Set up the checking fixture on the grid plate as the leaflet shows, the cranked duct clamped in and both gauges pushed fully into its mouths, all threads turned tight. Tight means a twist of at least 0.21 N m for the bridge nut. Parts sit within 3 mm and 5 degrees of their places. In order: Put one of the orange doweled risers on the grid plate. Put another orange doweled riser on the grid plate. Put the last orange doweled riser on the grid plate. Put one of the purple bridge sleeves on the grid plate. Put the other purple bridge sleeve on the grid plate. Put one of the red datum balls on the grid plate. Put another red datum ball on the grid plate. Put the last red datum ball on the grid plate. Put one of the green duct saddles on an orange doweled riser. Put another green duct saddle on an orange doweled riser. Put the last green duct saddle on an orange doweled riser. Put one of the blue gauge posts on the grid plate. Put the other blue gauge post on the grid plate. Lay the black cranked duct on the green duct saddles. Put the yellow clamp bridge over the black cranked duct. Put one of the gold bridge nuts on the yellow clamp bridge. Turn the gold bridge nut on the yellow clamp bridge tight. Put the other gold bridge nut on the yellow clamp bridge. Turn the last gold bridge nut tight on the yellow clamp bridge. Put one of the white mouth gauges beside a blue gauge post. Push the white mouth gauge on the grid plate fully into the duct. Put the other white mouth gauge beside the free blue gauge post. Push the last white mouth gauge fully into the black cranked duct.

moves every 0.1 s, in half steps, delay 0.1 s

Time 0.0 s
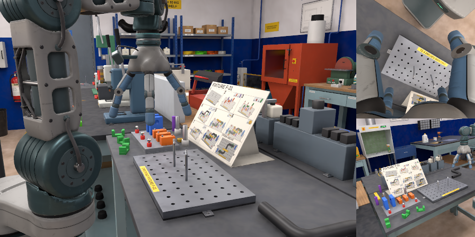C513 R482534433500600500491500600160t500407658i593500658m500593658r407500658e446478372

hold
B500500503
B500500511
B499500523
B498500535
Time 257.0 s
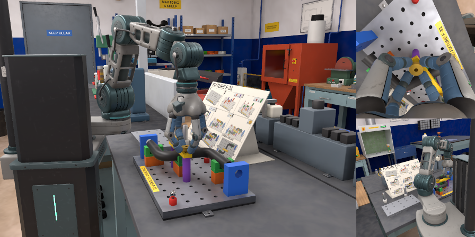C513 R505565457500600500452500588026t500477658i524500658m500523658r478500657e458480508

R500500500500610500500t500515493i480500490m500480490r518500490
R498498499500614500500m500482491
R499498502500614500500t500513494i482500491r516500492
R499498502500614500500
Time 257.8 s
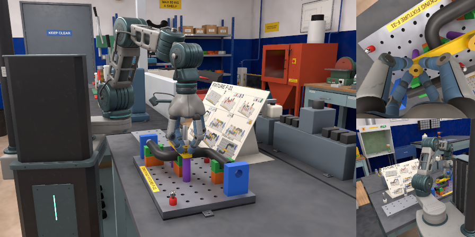C513 R505566456500600500587500550022t500479657i522500657m500520656r481500656e459482509

R501498504500614500500
R501498504500614500500
R501498504500614500500
R503498505500614500500
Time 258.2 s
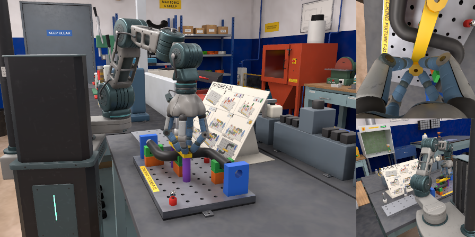C513 R505566456500600500595500469022t500479657i522500657m500520657r481500656e459482510

R503498505500614500500
R503498503500614500500
R503498503500614500500
R503498503501614498500
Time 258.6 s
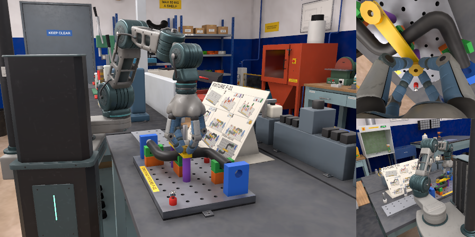C513 R504566456500600500541500409022t500479657i522500657m500520657r481500656e460483511

R503498503501614498500
R503498503500614500500
R506498502500614500500
R504496501498614499500
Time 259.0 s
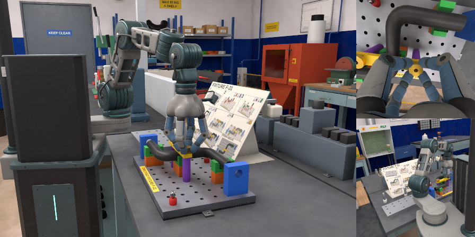C513 R504566457500600500460500408022t500479657i522500657m500520657r481500656e460484511

R504496501498614499500
R504498501500614500500
R504496501500614500500
R502496501498614499500
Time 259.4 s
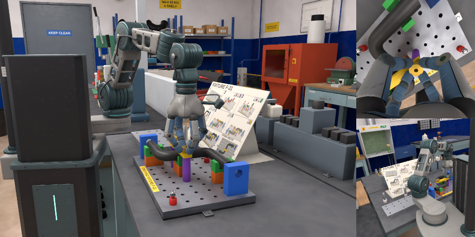C513 R505566457500600500405500468022t500479657i522500657m500520657r481500656e460485511

R502496501498614499500
R502496501498606499500t500509496i487499494m499486493r512499494
R503496499500568500500t500503499i495500498m500495498r504500498
R500496500500528500500t500499500i501500500m500501500r499500500
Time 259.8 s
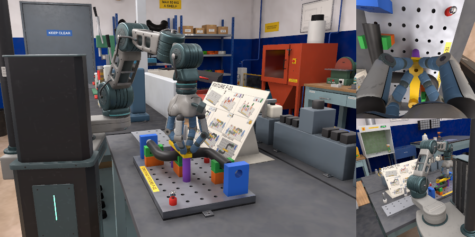C513 R505566457500600500411500546022t500479657i522500657m500520657r481500656e460485512

Rt500497500i503500500m500503500r497500500
Rt500495500i504500500m500504500r495500500
hold
Rm500503500r496500500
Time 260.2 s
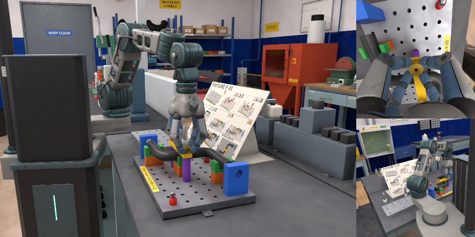C513 R505566457500600500418500557028t500476657i525500657m500523657r478500657e460485512

Rt500498500m500503500r497500500
R500500500r497500501
hold
R500498500500492500500i501500500
R500498500500454500500
